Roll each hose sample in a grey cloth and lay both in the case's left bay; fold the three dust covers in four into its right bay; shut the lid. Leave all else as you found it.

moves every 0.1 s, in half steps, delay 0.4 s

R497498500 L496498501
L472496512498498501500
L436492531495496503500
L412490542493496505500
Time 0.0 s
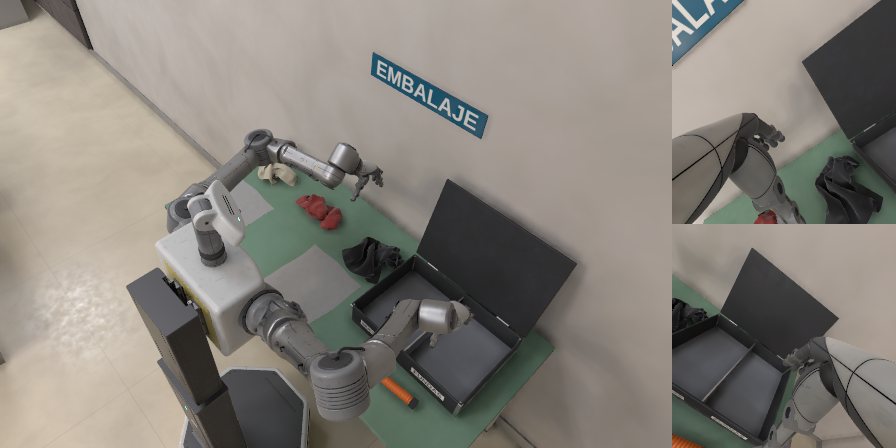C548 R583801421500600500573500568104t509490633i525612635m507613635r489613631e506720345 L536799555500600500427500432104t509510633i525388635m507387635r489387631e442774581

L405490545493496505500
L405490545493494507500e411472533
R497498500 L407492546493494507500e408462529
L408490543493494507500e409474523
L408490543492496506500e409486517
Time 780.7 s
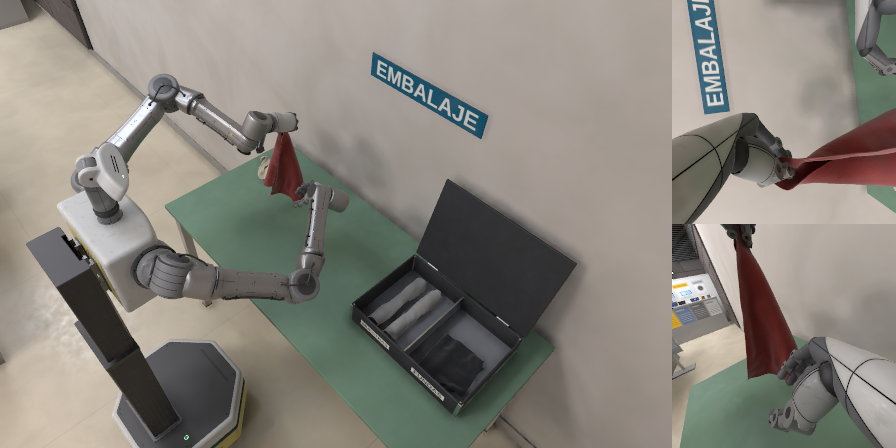C548 R474835579427567514519500598044t514521634i525581635m507581635r489581631e478821463 L461778619485557581402500481000t518453635i526444636m506447634r489448632e362739609

R493510497509528509500 Lt504470486
R493508497507528510500 Lt504470486
R493508497507528510500 Lt504470486
R493510497509528509500 Lt504470486
R492510499509526509500 Lt504470486
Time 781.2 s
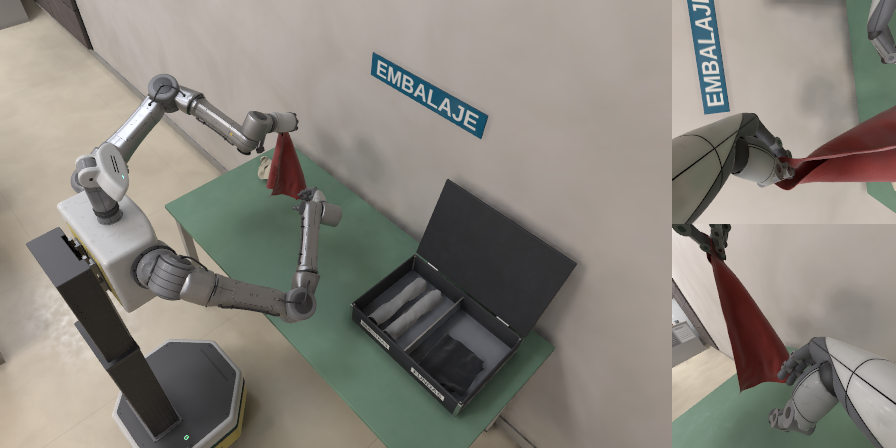C548 R474838579429559537544497590044t514521634i525581635m507581635r489581631e475830452 L461778619485557581402500481000t518453635i526444636m506447634r489448632e363739609

R490508500509526509500 Lt504470486
R492508499509528509500 Lt504470486
R492510499507528510500 Lt504470486
R493510500506528508500 Lt504470486
R491508501507528507500 Lt504470486
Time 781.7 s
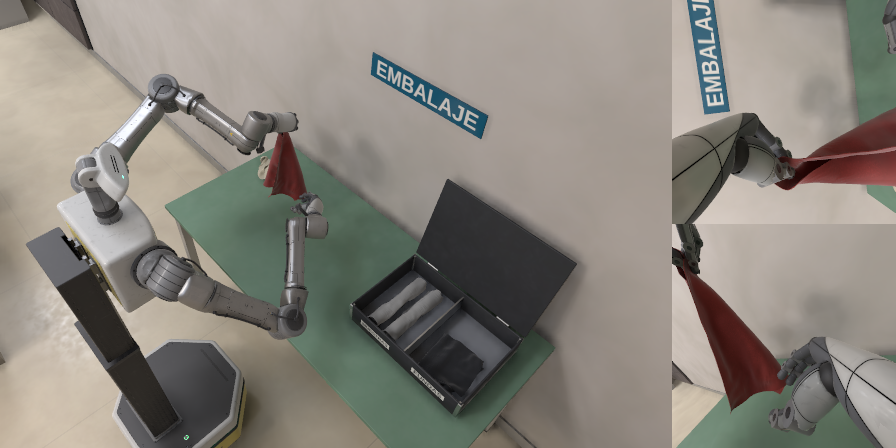C548 R473840579436550559566496575044t514521634i525581635m507581635r489581631e465843447 L461778619484557581402500481000t518453635i526444636m506447634r489448632e363739609

R490510500509528509500 Lt504470486
R490510500507526510500 Lt504470486
R491510501509526509500 Lt504470486
R493508500506522505500e435534526 Lt504470486
R496504501502512503500e470516516 Lt504470486
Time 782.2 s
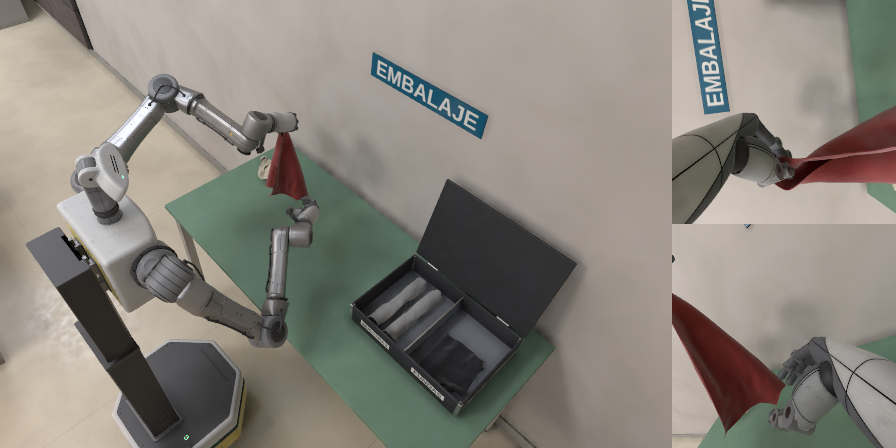C548 R473843579451541577584498555044t514521634i525581635m507581635r489581631e446860450 L461778619484557581402500481000t518453635i526444636m506447634r489448632e363739608

Lt504470486
Lt504470486
R497498500 Lt504470486
Lt504470486
Lt504470486
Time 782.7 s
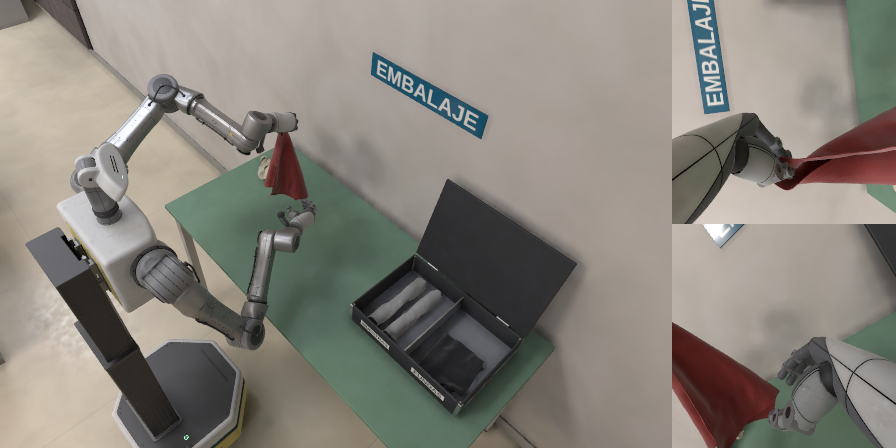C548 R472844580463534587592501539044t514521634i525581635m507581635r489581631e433867454 L461778619485557581402500481000t518453635i526444636m506447634r489448632e363740608

Lt504470486
Lt504470486
Lt504470486
Lt504470486
Lt504470486
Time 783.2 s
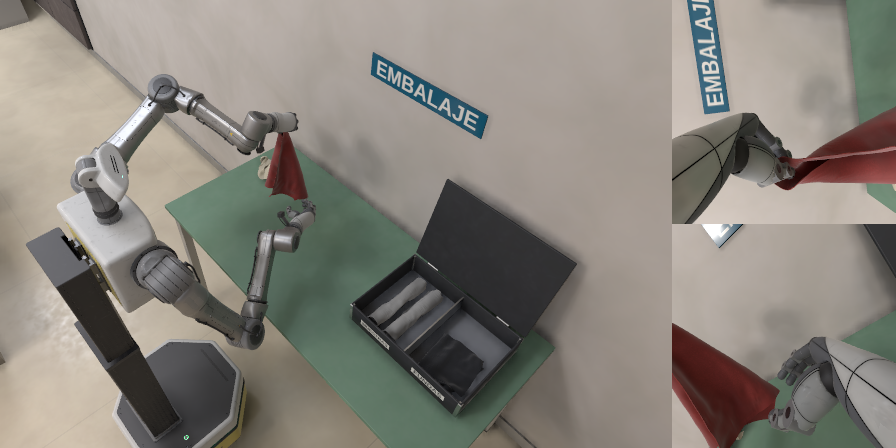C548 R472844580463534587592501539044t514521634i525581635m507581635r489581631e433867454 L461778619485557581402500481000t518453635i526444636m506447634r489448632e363740608

Lt504470486
Lt504470486
Lt504470486
Lt504470486
Lt504470486
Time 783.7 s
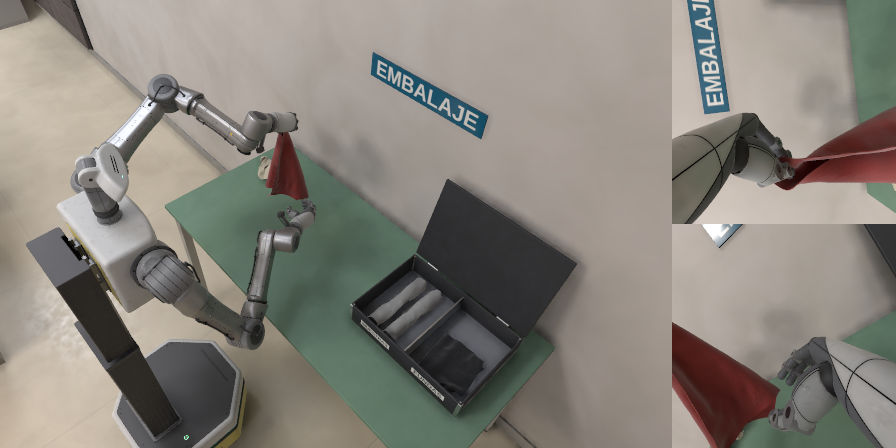C548 R472844580463534587592501539044t514521634i525581635m507581635r489581631e433867454 L461778619485557581402500481000t518453635i526444636m506447634r489448632e363740608

Lt504470486
Lt504470486
Lt504470486
Lt504470486
Lt504470486
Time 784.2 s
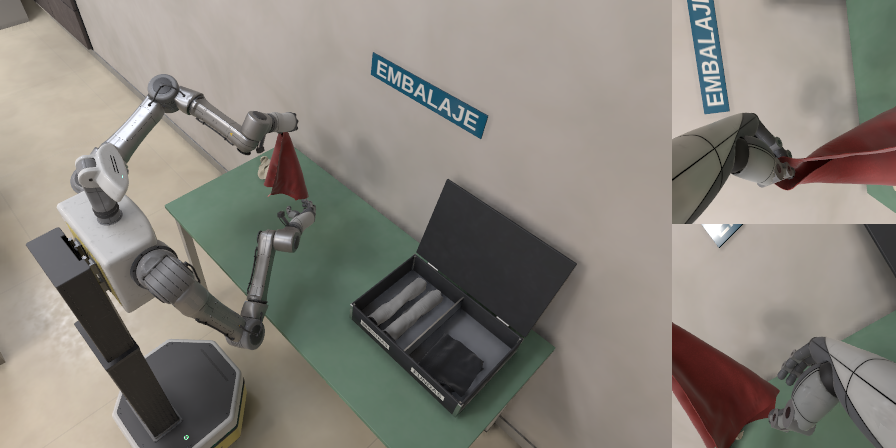C548 R472844580463534587592501539044t514521634i525581635m507581635r489581631e433867454 L461778619485557581402500481000t518453635i526444636m506447634r489448632e363740608

Lt504470486
Lt504470486
Lt504470486
Lt504470486
Lt504470486
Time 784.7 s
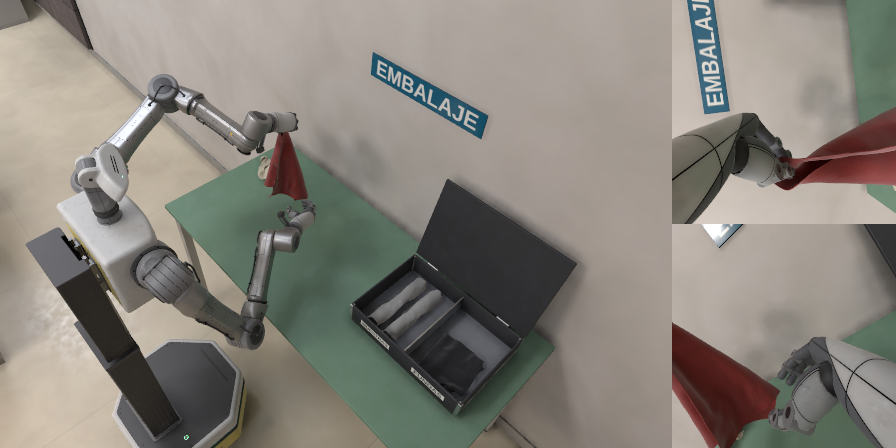C548 R472844580463534587592501539044t514521634i525581635m507581635r489581631e433867454 L461778619485557581402500481000t518453635i526444636m506447634r489448632e363740608

Lt504470486
Lt504470486
Lt504470486
Lt504470486
Lt504470486
Lt504470486
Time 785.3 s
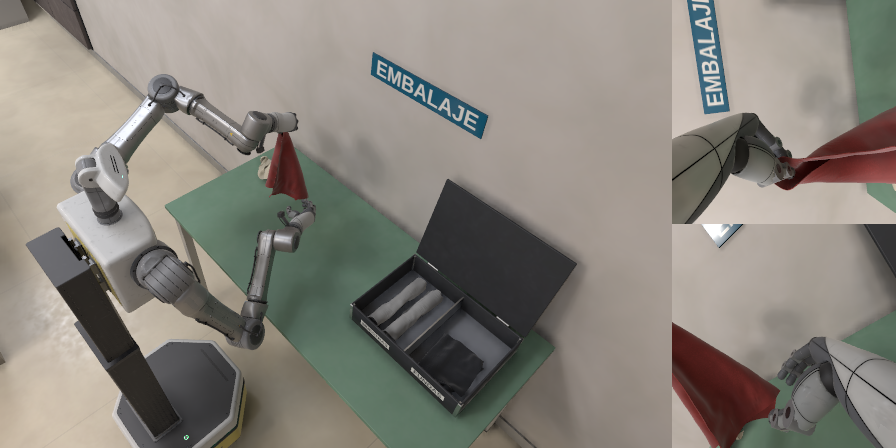C548 R472844580463534587592501539044t514521634i525581635m507581635r489581631e433867454 L461778619485557581402500481000t518453635i526444636m506447634r489448632e363740608

Lt504470486
Lt504470486
R494498499500502500500 L497498500500498500500t504470486
R486496500500510500500 L499498498500494500500t504470486
R478494501499514498500 L500498497500490500500t504470486
R476494500499516498500e457514523 L499498498500488500500t504470486
R476494500500516500500e462510519 L499496498500488500500t504470486
R476492500500516500500e462508519 L500496497502486499500t504470486
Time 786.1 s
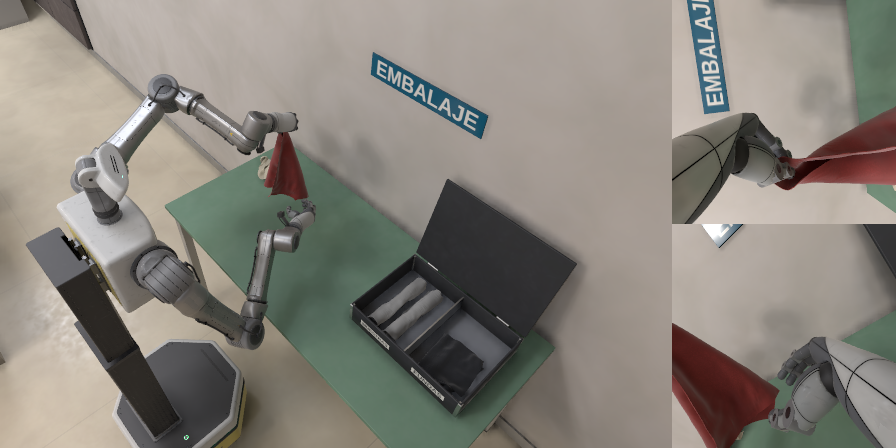C548 R472844580465534587593501537044t514521634i525581635m507581635r489581631e430868455 L461778619483557580402500480000t518453635i526444636m506447634r489448632e363740608

R476494500499516498500e463508521 L499498496502486499500t504470486
R477494499499516498500e465508520 L499498498500488500500t504470486
R477494502500516500500e466504521 L500498497500488500500t504470486
R475492503500516500500e468502520 L500498497500488500500t504470486
R477494499498516501500e469502519 L499498498500488500500t504470486
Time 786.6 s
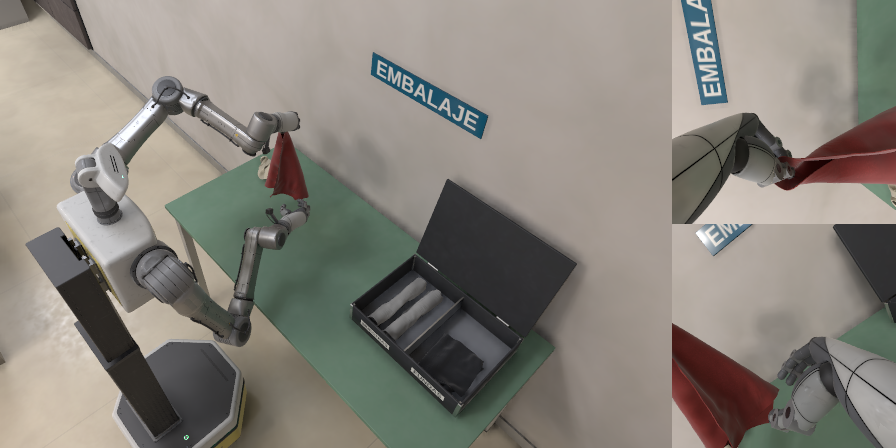C548 R466843580479535591597501523044t514521634i525581635m507581635r489581631e418872460 L462778619474557578405500468000t518453635i526443636m506447634r489448632e369740604

R476494500498516501500e472502520 L502498499500488500500t504471486
R477494502500516500500e474502518 L500498497500488500500t504471486
R477494502499516498500e474500518 L500498497502488499500t504471486
R477494502499516498500e477498519 L499498498502486499500t504471486
R477494502500516500500e481498518 L499498498500486500500t504471486
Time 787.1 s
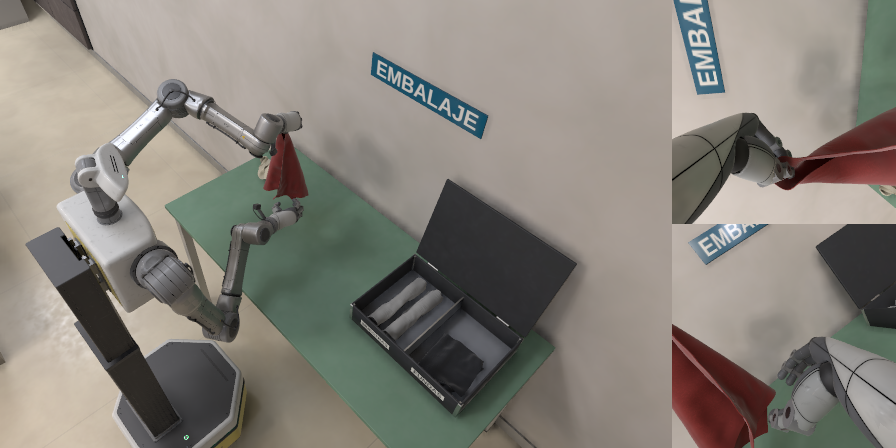C548 R461842580493536593600501507044t514521634i525581635m507581635r489581631e408873465 L462778619465558574409500458000t518453635i526443636m506447634r489448632e373740601

R477494502500516500500e481498518 L500498497500488500500t503471486
R478494501499514498500e484496519 L502496499500488500500t503471486
R481494501500512500500e489496515 L500498497500490500500t503471486
R487496499e497498510 Lt503471486
R496496498500502500500e503498505 Lt503471486
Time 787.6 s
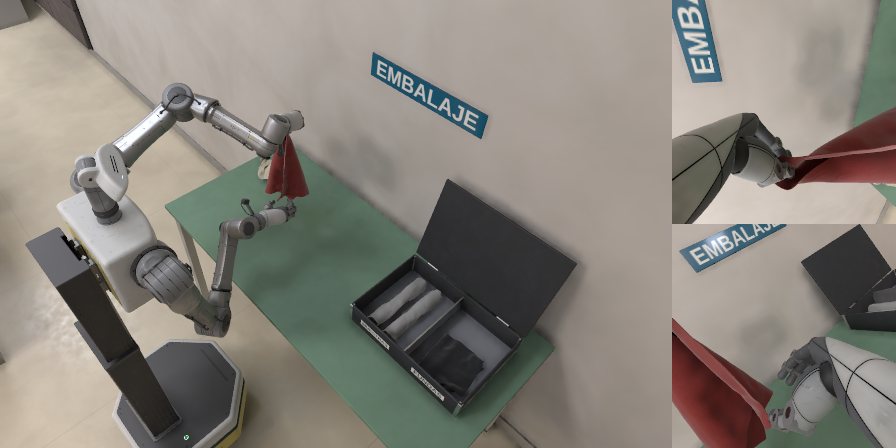C548 R455841581508537593600500491044t514521634i525581635m507581635r489581631e401873469 L462778618456558569416500446000t518453635i526443637m506447635r489448632e378741597

R499498498 Lt503471486
Lt503471486
Lt503471486
Lt503471486
L497496500t503471486
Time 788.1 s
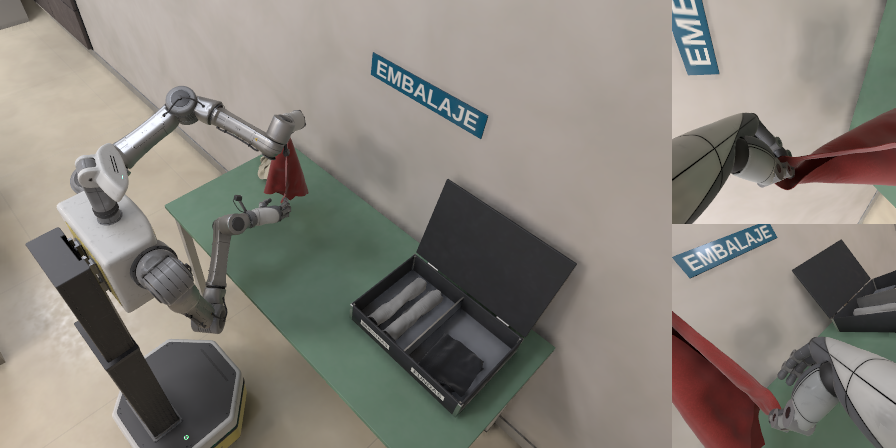C548 R453840581515537592599500484044t514521634i525581635m507581635r489581631e399872471 L462778618453558566419500442000t518453635i526443637m506447635r489448632e380742595

R499498498 L498496501t503471486
Lt503471486
Lt503471486
Lt503471486
R499498498 Lt503471486
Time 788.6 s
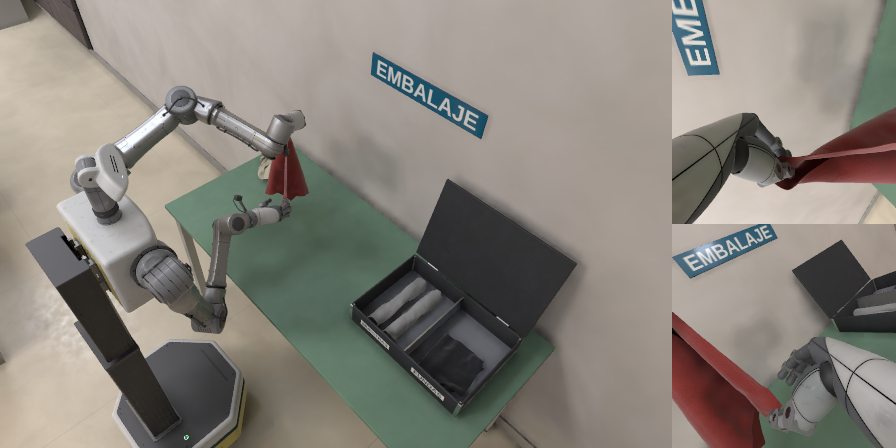C548 R453840581515537592599500484044t514521634i525581635m507581635r489581631e399872471 L462778618453558566419500442000t518453635i526443637m506447635r489448632e380742595

Lt503471486
Lt503471486
Lt503471486
Lt503471486
Lt503471486
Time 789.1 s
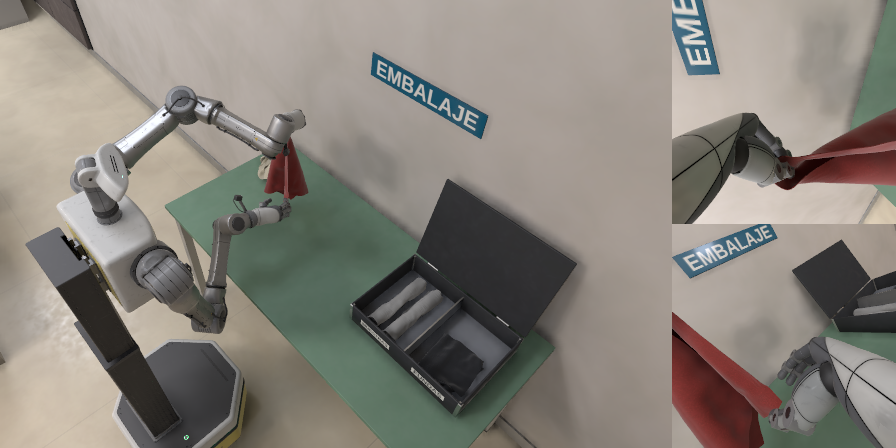C548 R453840581515537592599500484044t514521634i525581635m507581635r489581631e399872471 L462778619453558566419500442000t518453635i526443637m506447635r489448632e380742595

Lt503471486
Lt503471486
Lt503471486
Lt503471486
Lt503471486
Lt503471486
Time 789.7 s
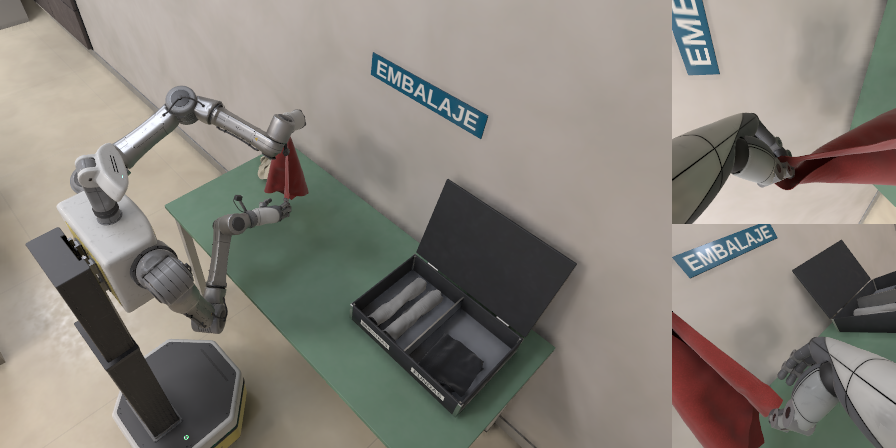C548 R453840581515537592599500484044t514521634i525581635m507581635r489581631e399872471 L462778619453558566419500442000t518453635i526443637m506447635r489448632e380742595

Lt503471486
Lt503471486
Lt503471486
Lt503471486
Lt503471486
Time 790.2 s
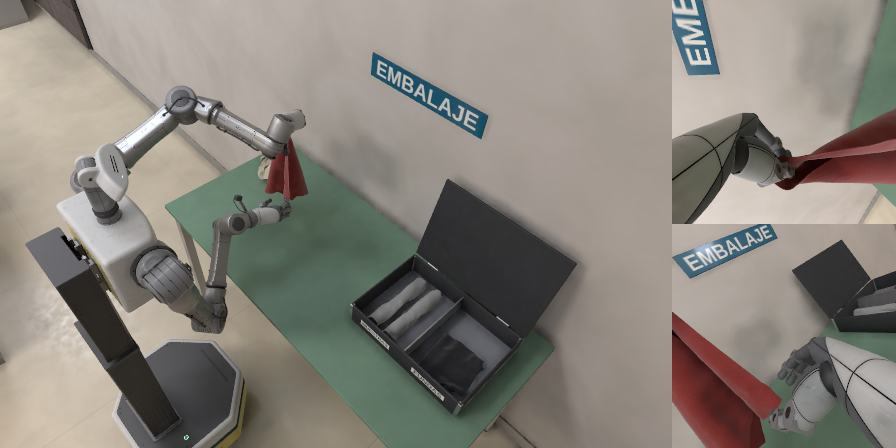C548 R453840581515537592599500484044t514521634i525581635m507581635r489581631e399872471 L462778619453558566419500442000t518453635i526443637m506447635r489448632e380742595

Lt503471486
Lt503471486
Lt503471486
Lt503471486
Lt503471486
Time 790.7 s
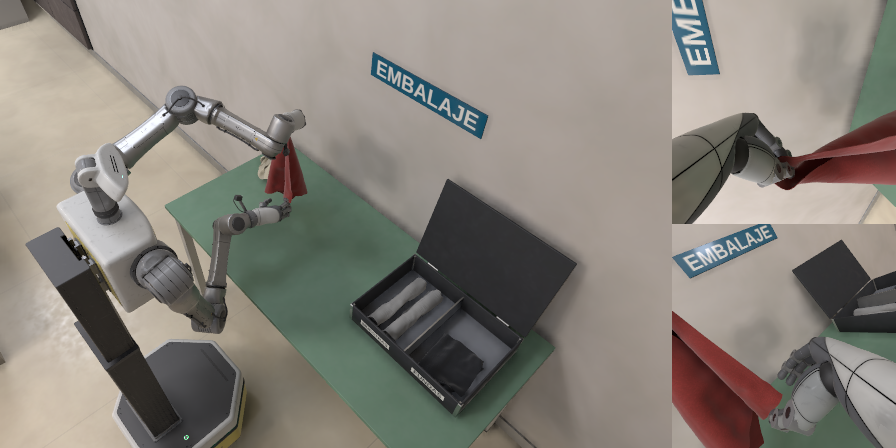C548 R453840581515537592599500484044t514521634i525581635m507581635r489581631e399872471 L462778619453558566419500442000t518453635i526443637m506447635r489448632e380742595

Lt503471486
Lt503471486
Lt503471486
Lt503471486
Lt503471486
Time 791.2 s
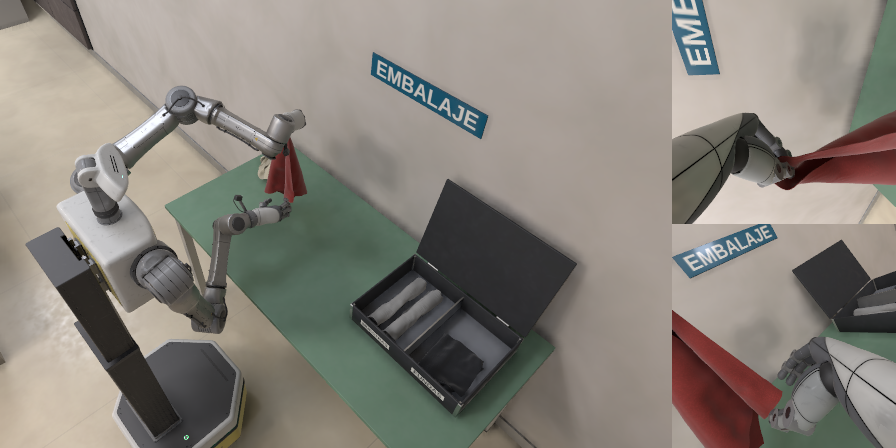C548 R453840581515537592599500484044t514521634i525581635m507581635r489581631e399872471 L462778619453558566419500442000t518453635i526443637m506447635r489448632e380742595

Lt503471486
Lt503471486
Lt503471486
Lt503471486
Lt503471486
Lt503471486
Lt503471486
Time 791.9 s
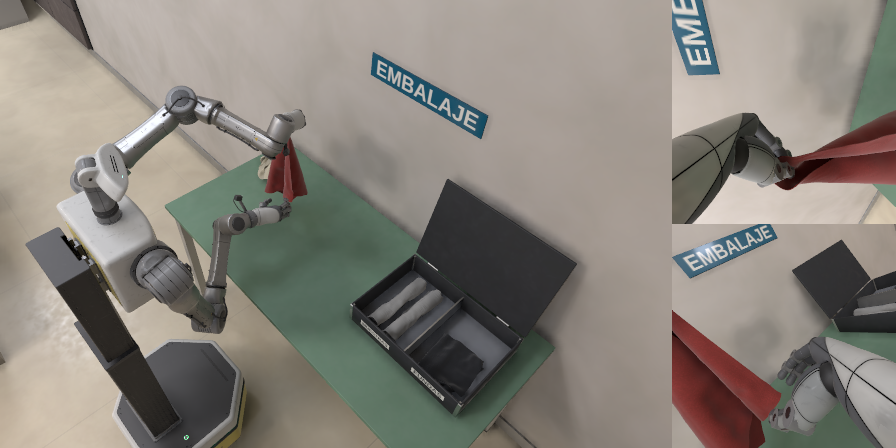C548 R453840581515537592599500484044t514521634i525581635m507581635r489581631e399872471 L462778619453558566419500442000t518453635i526443637m506447635r489448632e380742595

R500498497 Lt503471486
R510500497502488499500e545500480 Lt503471486
R522504497503476500500e591498455 Lt503471486
R530504494506472501500e612492443 Lt503471486
R531504492506470501500e614482439 Lt503471486
R530502494504470499500e602476443 Lt503471486
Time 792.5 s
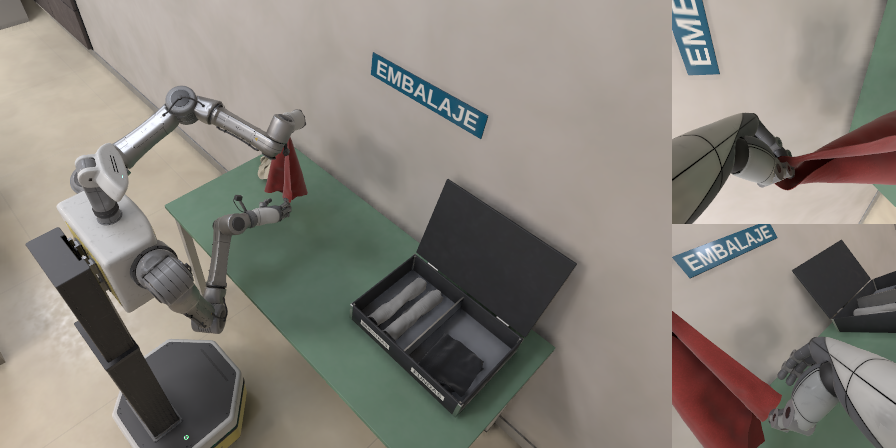C548 R453840581514537592599500485044t514521634i525581635m507581635r489581631e403873469 L462778619453558566418500442000t518453635i526443637m506447635r489448632e380742595

R527504493503470500500 L494498499t503471486
R527504496504470502500 Lt503471486
R527502496506470501500 Lt503471486
R528502495504470499500 Lt503471486
R529504496504470499500 Lt503471486
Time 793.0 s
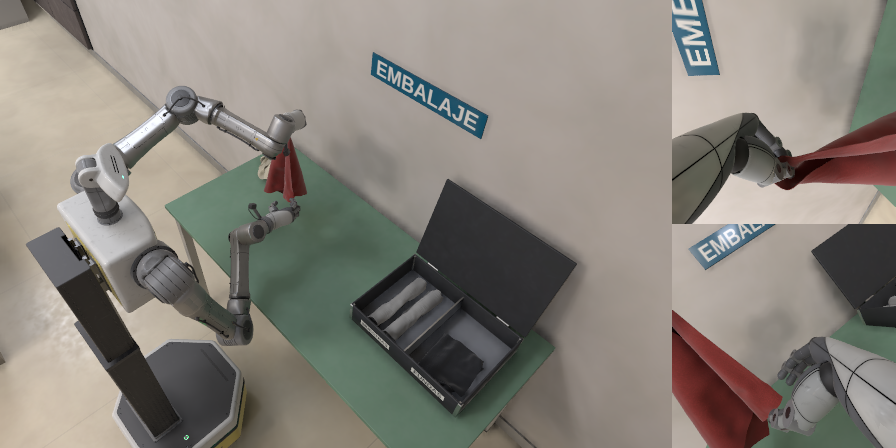C548 R461842580489533594599500512044t514521634i525581635m507581635r489581631e430868454 L463778618453558566418500442000t518453635i526443637m506447635r489448632e380742595

R525504504504472502500 Lt503471486
R521504512504474502500 Lt503471486
R517504517504474502500 Lt503471486
R515504518502474503500 Lt503471486
R517502517502474503500 Lt503471486
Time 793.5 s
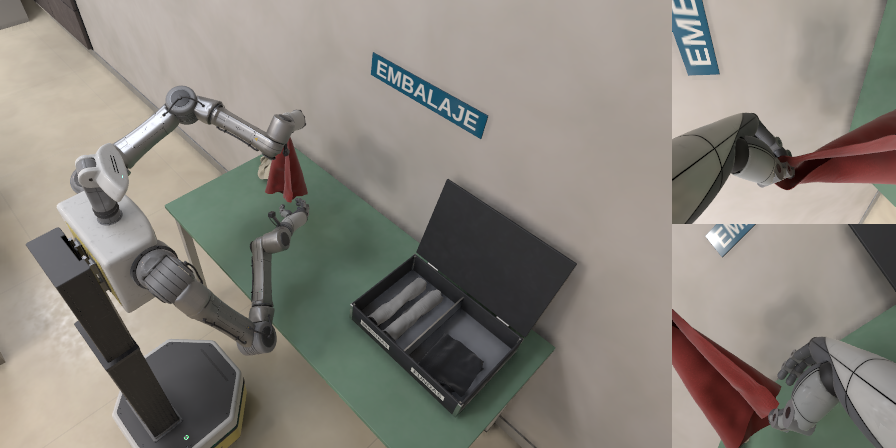C548 R467843580463529588592500539044t514521634i525581635m507581635r489581631e450857443 L462778618453558566418500442000t518453635i526443637m506447635r489448632e380742595

R517504517504474502500 Lt503471486
R517504517504474502500 Lt503471486
R518504519501476502500 Lt503471486
R518504519501476502500 Lt503471486
R519504516503476500500e555378567 Lt503471486
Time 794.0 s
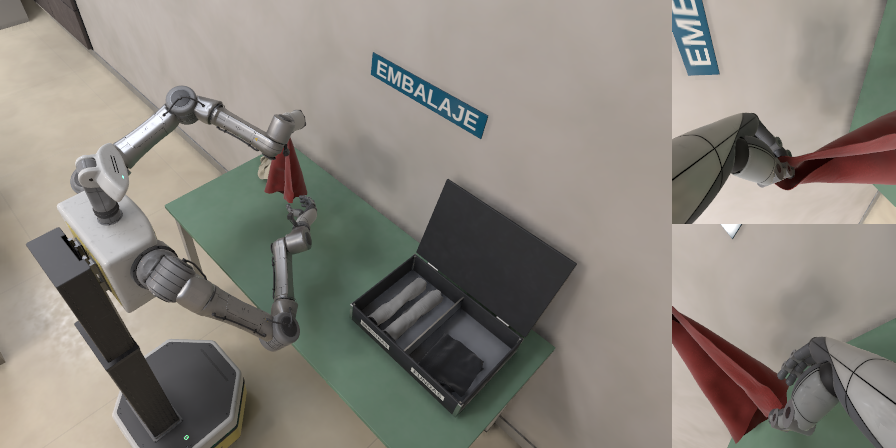C548 R471844585441525577579501561044t514521634i525581635m507581635r489581631e469838444 L462778619453558566418500442000t518453635i526443637m506447635r489448632e380742595

R516500508500484500500 Lt503471486
R504496502 Lt503471486
Lt503471486
Lt503471486
Lt503471486
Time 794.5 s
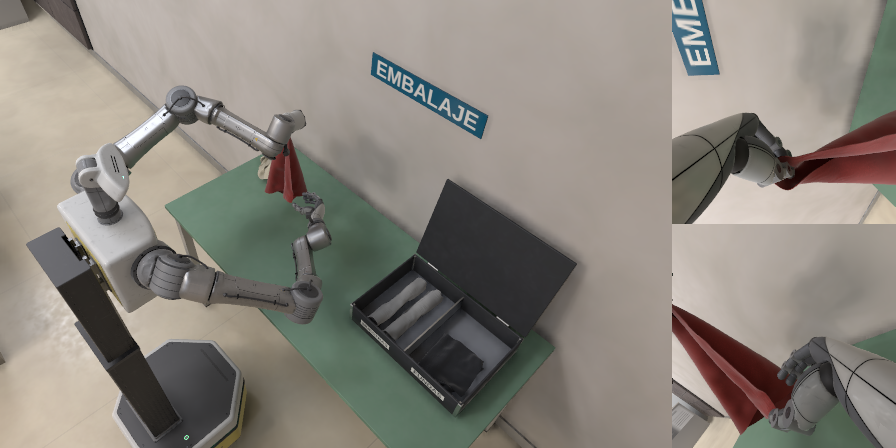C548 R476846589425521563564500577044t514521634i525581635m507581635r489581631e484811456 L462778619453558566418500442000t518453635i526443637m506447635r489448632e380742595

Lt503471486
R494500502 Lt503471486
R492500503 Lt503471486
R494498502 Lt503471486
Lt503471486
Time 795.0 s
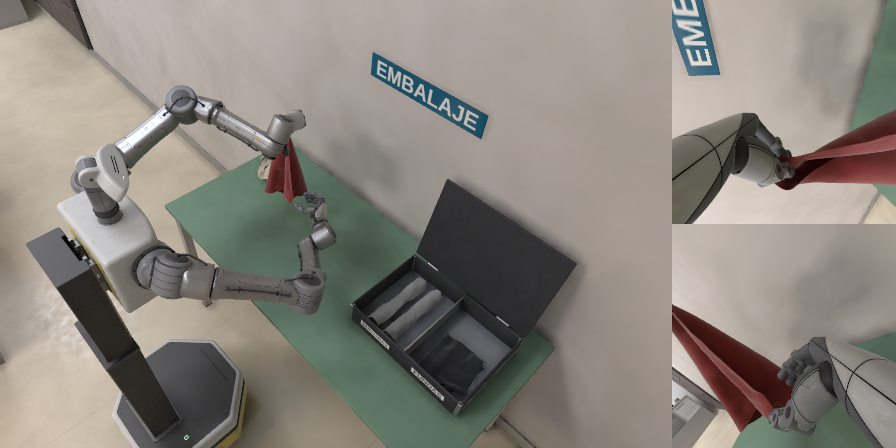C548 R476846589424521561563500578044t514521634i525581635m507581635r489581631e484810456 L462778618453558566418500442000t518453635i526443637m506447635r489448632e380741595

Lt503471486
Lt503471486
Lt503471486
Lt503471486
Lt503471486
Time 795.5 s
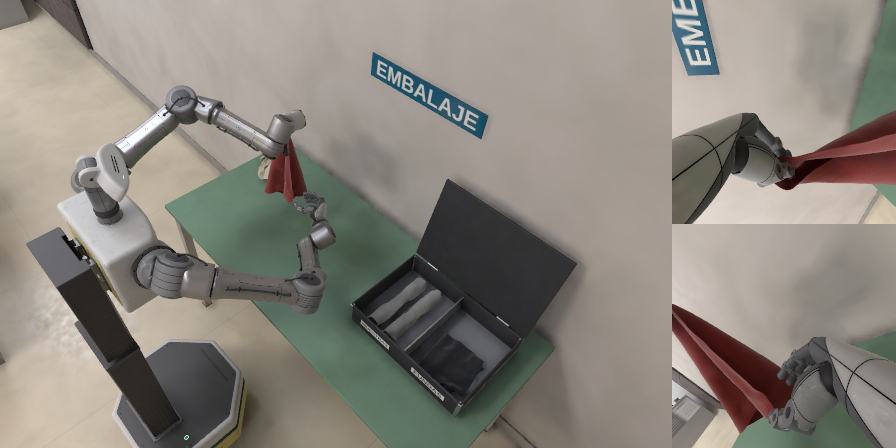C548 R476846589424521561563500578044t514521634i525581635m507581635r489581631e484810456 L462778618453558566419500442000t518453635i526443637m506447635r489448632e380741595

Lt503471486
Lt503471486
Lt503471486
Lt503471486
Lt503471486
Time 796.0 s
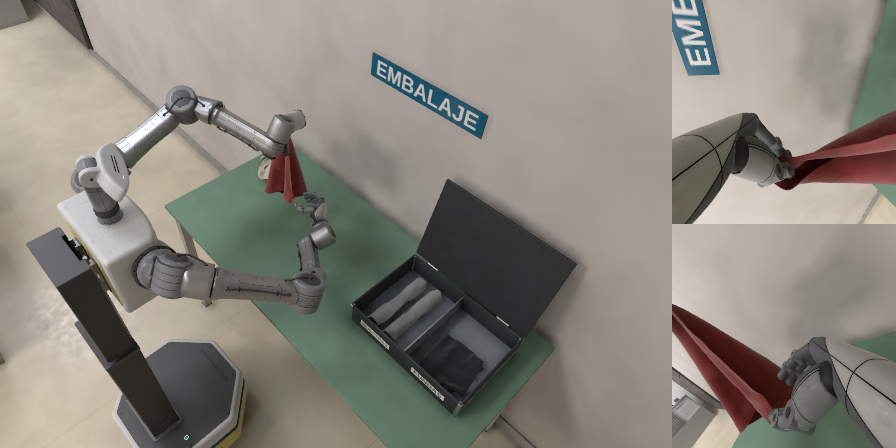C548 R476846589424521561563500578044t514521634i525581635m507581635r489581631e484810456 L462778618453558566419500442000t518453635i526443637m506447635r489448632e380742595

Lt503471486
Lt503471486
Lt503471486
R491500504t501504500i500498500m500497500r500498500 Lt503471486
R475504517t501506500i500496500m500495500r500495500 Lt503471486
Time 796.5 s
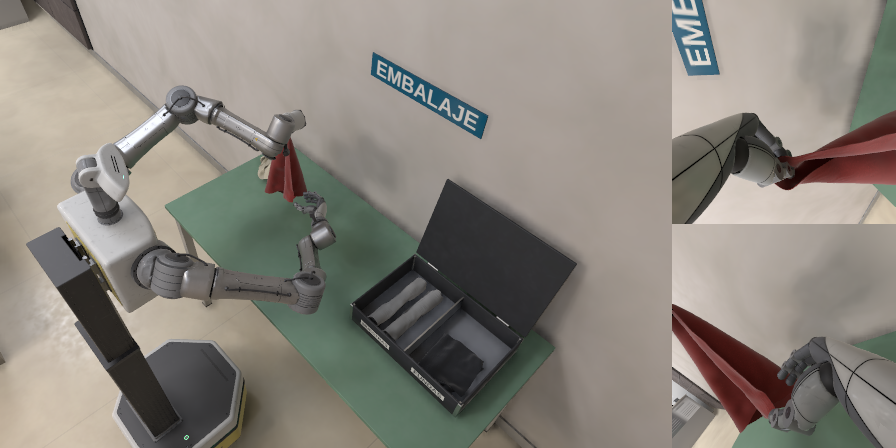C548 R476846589424521561563500578044t514521634i525581635m507581635r489581631e484810456 L462778618453558566419500442000t518453635i526443637m506447635r489448632e380742595

R463508531m500495500 Lt503471486
R458510534503500500500i500496500m500496500r500496500 Lt503471486
R458510534t500502499i500499500m500499499 Lt503471486
R460510533t501508498i499496499m500498499 Lt503471486
R465508527t500500501i500499500m500499500 Lt503471486
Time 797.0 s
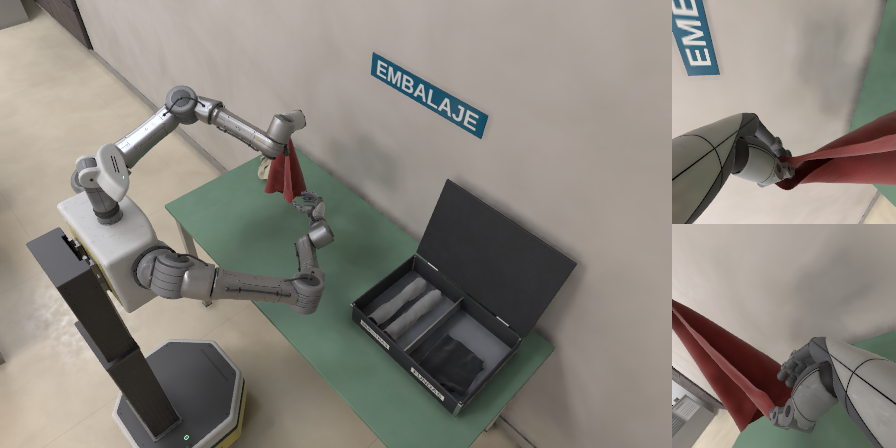C548 R472847593424521561563501578035t514526634i525577635m506577635r489577631e483813459 L462778618453558566419500442000t518453635i526443637m506447635r489448632e380742595

R480504514500502500500t500502500i500499500 Lt503471486
R492498503t499496501m500501501 Lt503471486
Ri500500501 Lt503471486
Lt503471486
Lt503471486
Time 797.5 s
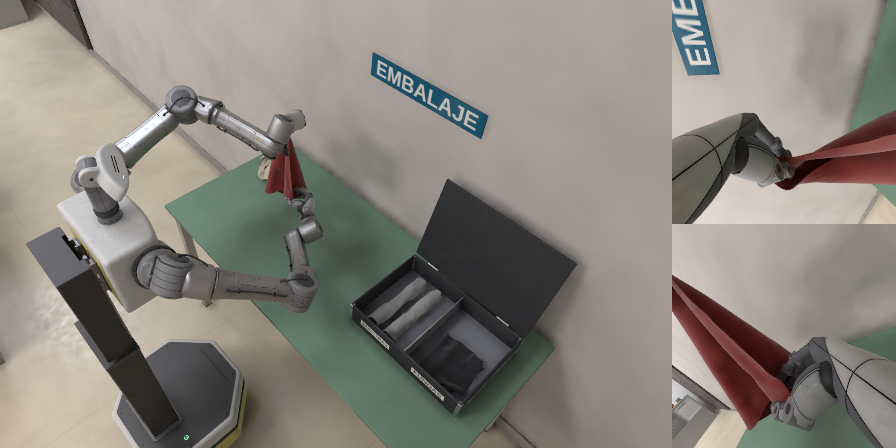C548 R464850601424520562563500578029t515529634i525574635m506574635r489576631e478822464 L462778619453558566419500442000t518453635i526443637m506447635r489448632e380742595

Lt503471486
Lt503471486
Lt503471486
Lt503471486
Lt503471486
Lt503471486
Lt503471486
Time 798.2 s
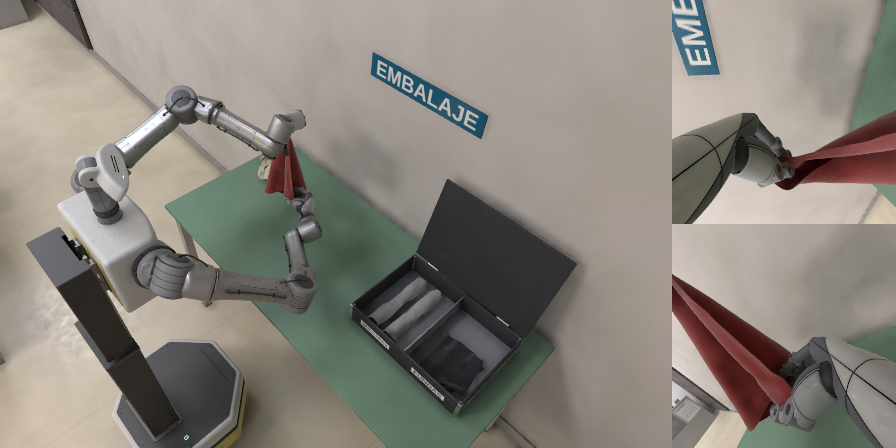C548 R464850600424520562563500577032t515527634i525574636m506575635r489576631e478822464 L462778619453558566419500442000t518453635i526443637m506447635r489448632e380742595

Lt503471486
Lt503471486
Lt503471486
Lt503471486
Lt503471486
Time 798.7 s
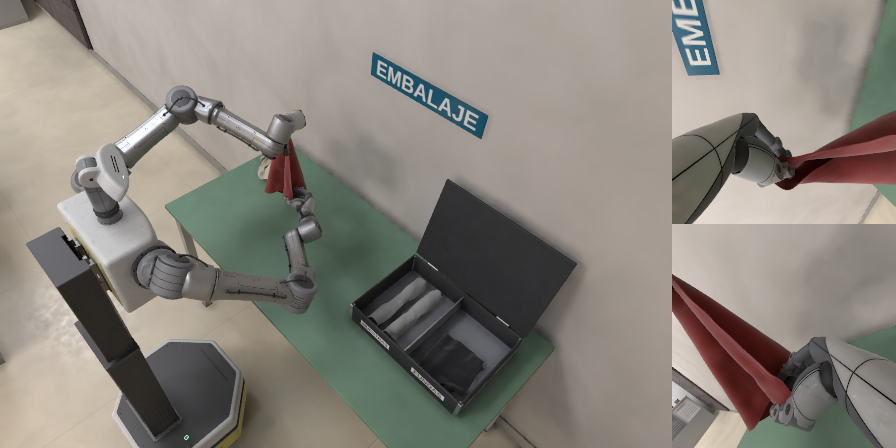C548 R464850600424520562563500577032t515527634i525574636m506575635r489576631e478822464 L462778619453558566419500442000t518453635i526443637m506447635r489448632e380742595

Rt500502500i500497500m500498500r500498500 Lt503471486
R497500500t501505500i500494500m500495500r500496500 Lt503471486
R498500501i500494500m500495500r500496500 Lt503471486
R498500501t501504500i500493500m500495500r500496500 Lt503471486
Rt501504500i500494500m500495500r500496500 Lt503471486
Ri500493500m500495500r500496500 Lt503471486
Rt501504500i500493499m500494499r500496500 Lt503471486
Rt501504500i500493499m500494499r500496500 Lt503471486
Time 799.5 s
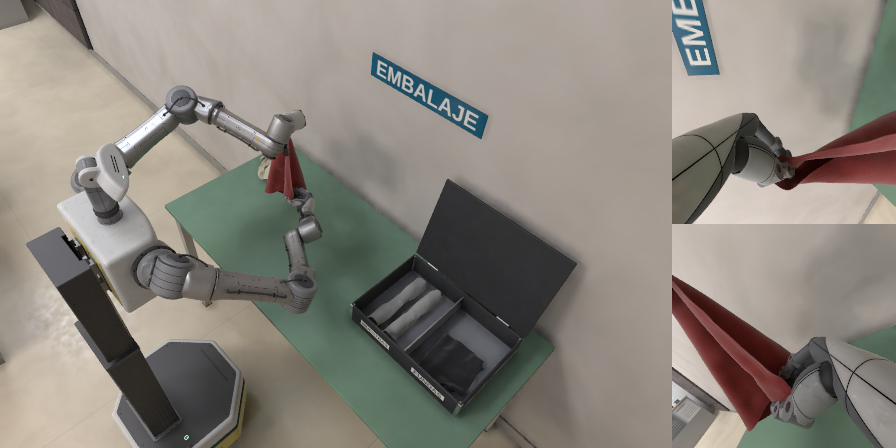C548 R464850601424520562563500577021t515532634i525568636m506570636r489571631e478822464 L462778619453558566419500442000t518453635i526443637m506447635r489448632e380742595

Ri500494500m500495500r500496500 Lt503471486
Rt501504500i500495500m500496500r500496500 Lt503471486
Rt501504500i500495500m500496500r500495500 Lt503471486
Ri500494499m500495500r500495500 Lt503471486
Rt501504500r500495500 Lt503471486
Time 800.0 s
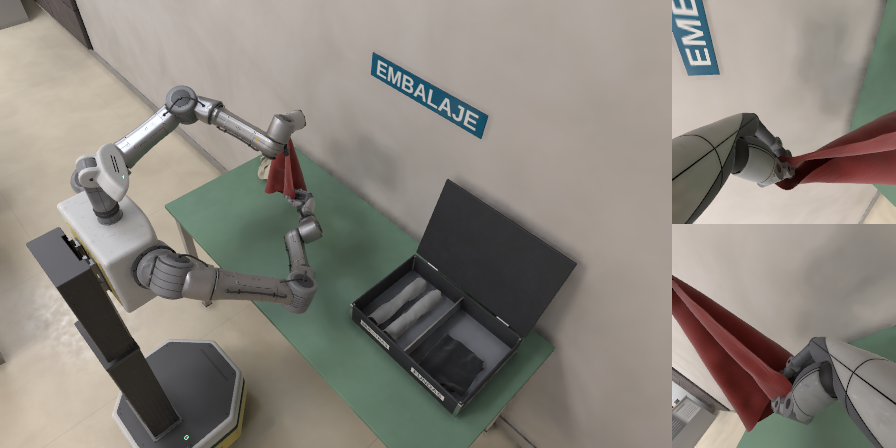C548 R464850601424520562563500577006t516537634i525558635m506561635r489565631e478822464 L462778618453558566419500442000t518453635i526443637m506447635r489448632e380742595

Rt501505500m500495500r500495500 Lt503471486
Rt501507500m500494500r500495500 Lt503471486
Rt501504499i499498499m500498499r500495500 Lt503471486
Rt502515495i497492497m500495497r500495500 Lt503471486
Rt503527490i495486494m499492495 Lt503471486
